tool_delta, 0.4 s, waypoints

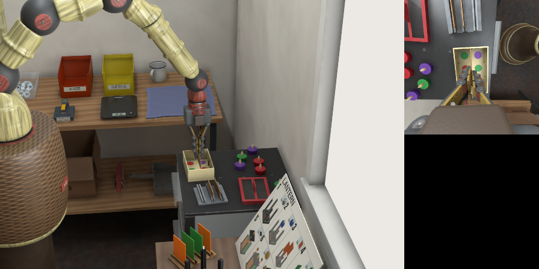R -16 1180 1964, 1 100 -6, -99 0 -16, 1. Camera 1255, 0 49 87, 100 0 0

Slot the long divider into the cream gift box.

R502501527500492500499
